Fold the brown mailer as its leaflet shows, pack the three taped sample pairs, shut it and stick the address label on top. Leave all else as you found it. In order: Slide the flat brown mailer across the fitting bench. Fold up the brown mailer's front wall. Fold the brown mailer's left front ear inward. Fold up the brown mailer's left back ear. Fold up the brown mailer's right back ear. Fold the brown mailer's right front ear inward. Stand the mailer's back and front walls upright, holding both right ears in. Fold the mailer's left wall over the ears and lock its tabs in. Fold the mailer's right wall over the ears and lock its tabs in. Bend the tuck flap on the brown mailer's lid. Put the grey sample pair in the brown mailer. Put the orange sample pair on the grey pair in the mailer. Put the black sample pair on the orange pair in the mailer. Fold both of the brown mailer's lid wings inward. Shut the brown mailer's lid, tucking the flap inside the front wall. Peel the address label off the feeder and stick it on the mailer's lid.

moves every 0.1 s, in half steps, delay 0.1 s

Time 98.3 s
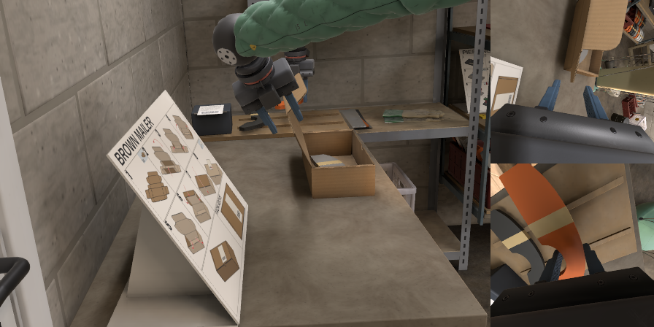C518 R535599676500600500597500477041e641502734 L516572511538582543591459496045e586495404

R553484398501492502500
R565482374502488499500e467498486
R564482372499488498500e457500481
R558484374500488500500e450502477
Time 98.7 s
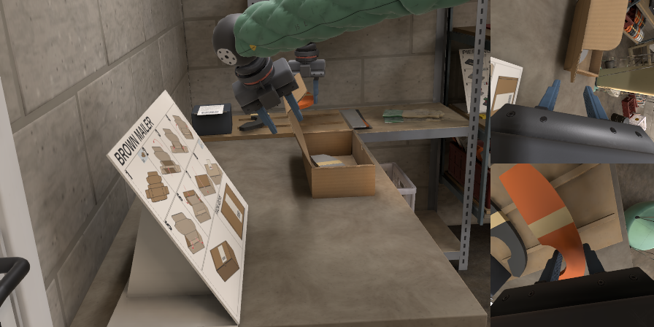C518 R545597657500600501599500483041e638502732 L516572510538582543591459496045e586495404

R553488371500488500500e438504470
R539490371500490500500e420504458
R526490368499492498500e406506447
R511490360500494500500e392510432
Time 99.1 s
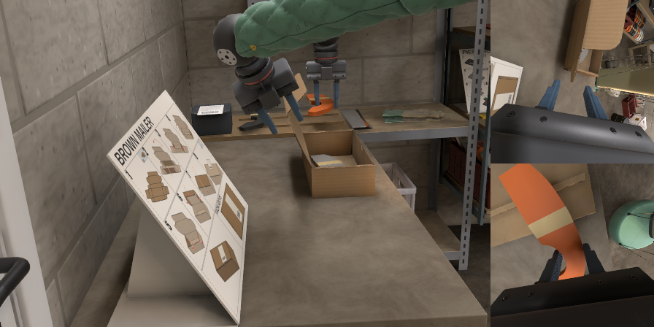C518 R554595630500600501600500490041e624502725 L515573511538582543591459496045e586495404

R501492361500494500500e387512421
R493496361e387516413
R489496362498496501500e391516406
R487496364e395514398
